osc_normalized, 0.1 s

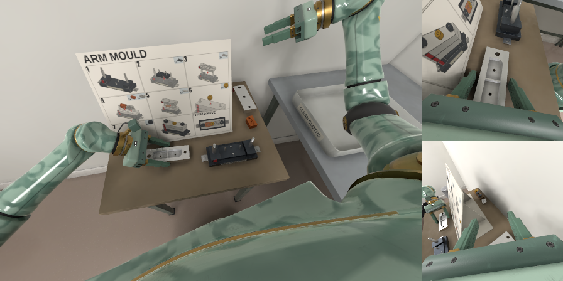R 587 -373 256, 52 72 -45, 82 -58 1, 60. L 432 42 19, -17 -72 -67, -97 24 0, 66. Base. Camera 170 -24 482, 48 -18 -86, -36 -93 0

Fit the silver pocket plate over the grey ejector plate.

[0.000, 0.000, 0.000, 0.000, 0.000, 0.000, -0.09, -0.001, 0.002, 0.003, 0.013, -0.004, 0.000, 0.52, 0.000, 0.000, 0.000]
